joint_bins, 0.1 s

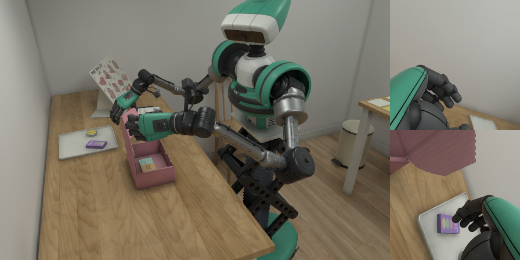R joints 31 35 -14 111 31 -82 -12, 554 -259 977, 20 -28 -94, 87 49 4, 70, tips 15 4 124, 21 89 126, 4 90 125, -13 90 122, -28 91 109. L joints 36 52 -1 102 95 -56 51, 557 243 1212, 16 -95 -26, -99 -16 -1, 32, tips 15 -23 124, 21 -70 125, 4 -70 125, -13 -70 121, -27 -73 109. Torso joints 284. Base. Camera 685 1074 1605, -30 -83 -47, -94 35 -2

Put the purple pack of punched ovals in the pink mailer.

136 127 126 113 141 133 109 188 128 128 128 128 128 128 128 128 128 128 128 128 128 128 128 128 128 128 128 128 128 128 86 128 128 128 128 128 128 128 128 128 128 128 128 128 128 128 128 128 128 128
